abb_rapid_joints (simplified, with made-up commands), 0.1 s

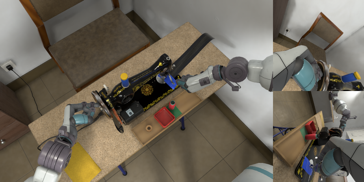R joints 63 97 -49 127 117 -18 -98, 603 -366 852, 70 0 -71, 2 100 3, 0, tips 21 46 153, 25 70 155, 9 55 92. L joints 79 52 -47 124 60 -48 101, 692 30 952, -1 -92 -38, -95 -11 30, 0, tips 30 -54 100, 27 -52 150, 8 -54 93. Torso joints 330. Base. Camera 324 61 1800, 35 -21 -91, -59 -81 -3
T_ROB_R: MoveAbsJ [63.4,96.6,-49.5,127.3,117.5,-18.0,-97.9], v10, fine, tool0;
T_ROB_R: g_MoveTo 0.0;
T_ROB_R: Set_thumb [21.5,46.0,153.0];
T_ROB_R: Set_index [24.6,69.8,155.4];
T_ROB_R: Set_middle [8.6,54.6,92.5];
T_ROB_L: MoveAbsJ [78.8,52.0,-46.7,124.1,60.4,-47.8,101.4], v10, fine, tool0;
T_ROB_L: g_MoveTo 0.0;
T_ROB_L: Set_thumb [29.6,-54.4,99.8];
T_ROB_L: Set_index [27.3,-51.7,150.1];
T_ROB_L: Set_middle [8.2,-54.4,93.1];
Set_torso [330.0];
Set_base [0.0,0.0,0.0];

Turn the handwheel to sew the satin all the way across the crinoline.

T_ROB_R: MoveAbsJ [63.6,96.6,-49.8,127.1,118.5,-18.0,-98.9], v20, fine, tool0;
T_ROB_R: g_MoveTo 0.3;
T_ROB_R: Set_thumb [21.4,45.9,153.0];
T_ROB_R: Set_index [24.6,69.9,155.4];
T_ROB_R: Set_middle [8.6,54.6,92.6];
T_ROB_L: MoveAbsJ [79.5,48.6,-48.9,117.2,61.4,-45.5,96.5], v300, fine, tool0;
T_ROB_L: Set_thumb [29.7,-54.6,99.4];
T_ROB_L: Set_index [27.2,-51.5,150.3];
T_ROB_L: Set_middle [8.1,-54.3,92.9];
Set_base [0.1,0.0,0.0];
